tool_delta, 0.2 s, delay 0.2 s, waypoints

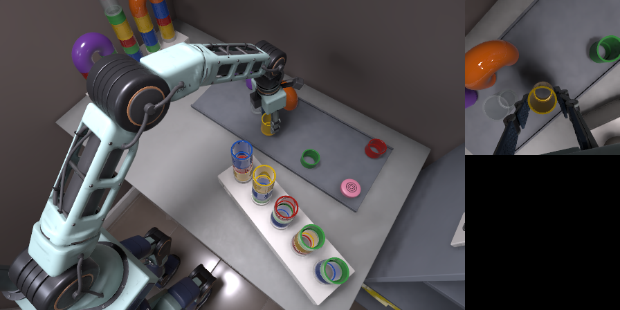R 84 756 482, 9 100 4, 41 0 -91, 54. Base. Camera 827, -4 90 43, 100 5 0

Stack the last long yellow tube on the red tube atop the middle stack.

R492547436500500500493 B500500500
